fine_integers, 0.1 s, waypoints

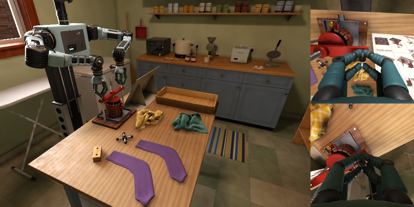R 384 -122 245, 0 -1 -100, -52 -85 1, 0, tips 18 -6 130, 19 7 130, -19 5 131, -19 -7 131. L 391 112 245, -1 -2 -100, -1 100 -2, 0, tips 18 7 130, 19 -5 131, -19 -7 130, -19 6 130. Base. Camera 1124 -939 725, -35 81 -47, 92 39 0
38432,-12213,24478,30153,-8464,-24,0,1815,-554,13018,1857,720,12970,-1857,544,13082,-1857,-702,13050,39056,11179,24510,136,-31324,285,0,1818,730,12992,1857,-529,13054,-1857,-676,12986,-1857,575,13017,0,0,0

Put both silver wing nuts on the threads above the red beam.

38414,-12220,23794,30159,-8462,43,0,1789,2371,11088,1957,-3753,7976,-1807,-4149,7337,-1857,3902,7850,39036,11175,23822,130,-31415,194,13,1840,-2399,10860,1857,4072,7954,-1857,3819,7692,-1857,-3929,7967,7,-32,-1
